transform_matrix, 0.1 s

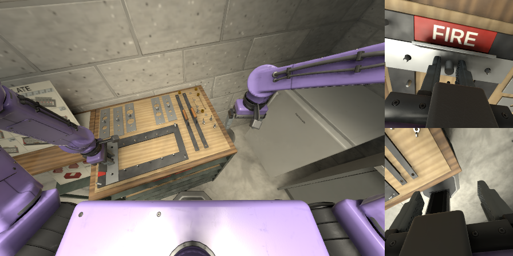R 406 -196 198, 0 0 -100, 0 -100 0, 94. L 317 388 36, 0 0 -100, 95 31 0, 28. Base. Head 0 58. Camera 119 0 631, 53 0 -85, 0 -100 0
right matrix: 1.000 0.002 0.002 0.406 0.002 -1.000 0.001 -0.196 0.002 -0.001 -1.000 0.198; gripper: 0.094
left matrix: -0.314 0.949 0.000 0.317 0.949 0.314 -0.001 0.388 -0.001 0.000 -1.000 0.036; gripper: 0.028
base: 0.000 0.000 0.000
head: -0.003 1.012

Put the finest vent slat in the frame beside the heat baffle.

right matrix: 1.000 0.002 0.001 0.406 0.002 -1.000 0.001 -0.195 0.001 -0.001 -1.000 0.197
left matrix: -0.314 0.949 -0.001 0.317 0.949 0.314 -0.001 0.388 -0.001 -0.001 -1.000 0.039
